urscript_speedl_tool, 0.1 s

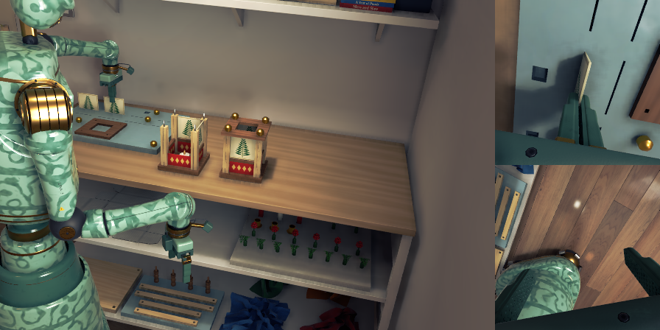R -145 945 1128, 0 100 0, 46 0 -89, 110. L -532 761 1976, 0 100 0, -26 0 -97, 1. Base. Camera 1625, 3 47 88, 100 -6 0

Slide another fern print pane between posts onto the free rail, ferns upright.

speedl(in_tool([0.000, 0.000, 0.000, 0.00, 0.00, 0.00]), a=5) # right
rq_move(0) # right
speedl(in_tool([0.007, 0.007, -0.107, -0.01, 0.00, 0.09]), a=5) # left
rq_move(255) # left
set_base([0.000, 0.000, 0.00])
